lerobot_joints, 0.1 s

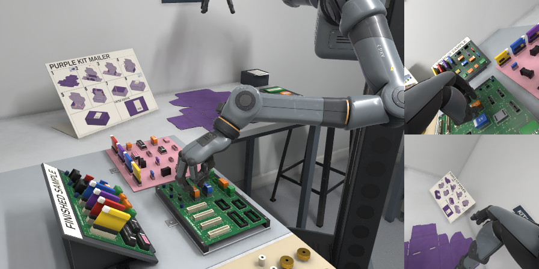R joints 49 74 -17 116 -110 93 -136, 508 -196 1239, 0 0 -100, 100 0 0, 96, tips 17 -13 122, 29 106 123, 6 107 125, -18 107 121. L joints -31 33 17 115 13 -59 44, 369 570 913, 7 4 -100, -71 -70 -7, 15, tips 16 -30 122, 25 -62 125, 6 -62 124, -14 -43 56. Torso joints 754. Base. Camera 159 1225 1342, 26 -88 -41, -96 -28 0
{"right_j1.pos": 49.4, "right_j2.pos": 74.0, "right_j3.pos": -17.5, "right_j4.pos": 116.3, "right_j5.pos": -109.6, "right_j6.pos": 93.1, "right_j7.pos": -136.3, "right_grip.pos": 100, "right_thumb_x.pos": 16.8, "right_thumb_y.pos": -12.7, "right_thumb_z.pos": 121.9, "right_index_x.pos": 29.1, "right_index_y.pos": 106.0, "right_index_z.pos": 123.5, "right_middle_x.pos": 5.6, "right_middle_y.pos": 107.0, "right_middle_z.pos": 124.6, "right_ring_x.pos": -18.0, "right_ring_y.pos": 106.8, "right_ring_z.pos": 121.1, "left_j1.pos": -30.7, "left_j2.pos": 33.4, "left_j3.pos": 17.4, "left_j4.pos": 115.5, "left_j5.pos": 13.0, "left_j6.pos": -58.5, "left_j7.pos": 44.1, "left_grip.pos": 16, "left_thumb_x.pos": 16.3, "left_thumb_y.pos": -30.3, "left_thumb_z.pos": 122.5, "left_index_x.pos": 24.9, "left_index_y.pos": -62.3, "left_index_z.pos": 124.6, "left_middle_x.pos": 5.6, "left_middle_y.pos": -62.0, "left_middle_z.pos": 124.3, "left_ring_x.pos": -13.5, "left_ring_y.pos": -42.6, "left_ring_z.pos": 56.5, "t1.pos": 754.3, "forward.pos": 0.0, "left.pos": 0.0, "turn_left.pos": 0.0}

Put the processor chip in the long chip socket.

{"right_j1.pos": 49.5, "right_j2.pos": 73.9, "right_j3.pos": -17.6, "right_j4.pos": 116.3, "right_j5.pos": -109.6, "right_j6.pos": 93.2, "right_j7.pos": -136.3, "right_grip.pos": 100, "right_thumb_x.pos": 16.8, "right_thumb_y.pos": -12.7, "right_thumb_z.pos": 121.9, "right_index_x.pos": 29.1, "right_index_y.pos": 105.9, "right_index_z.pos": 123.5, "right_middle_x.pos": 5.6, "right_middle_y.pos": 107.0, "right_middle_z.pos": 124.6, "right_ring_x.pos": -18.0, "right_ring_y.pos": 106.8, "right_ring_z.pos": 121.1, "left_j1.pos": -30.8, "left_j2.pos": 33.6, "left_j3.pos": 17.8, "left_j4.pos": 116.1, "left_j5.pos": 13.4, "left_j6.pos": -59.1, "left_j7.pos": 44.0, "left_grip.pos": 16, "left_thumb_x.pos": 16.6, "left_thumb_y.pos": -30.5, "left_thumb_z.pos": 122.7, "left_index_x.pos": 24.7, "left_index_y.pos": -62.4, "left_index_z.pos": 124.6, "left_middle_x.pos": 5.6, "left_middle_y.pos": -63.0, "left_middle_z.pos": 124.3, "left_ring_x.pos": -13.5, "left_ring_y.pos": -41.5, "left_ring_z.pos": 61.3, "t1.pos": 754.3, "forward.pos": 0.1, "left.pos": 0.0, "turn_left.pos": 0.0}
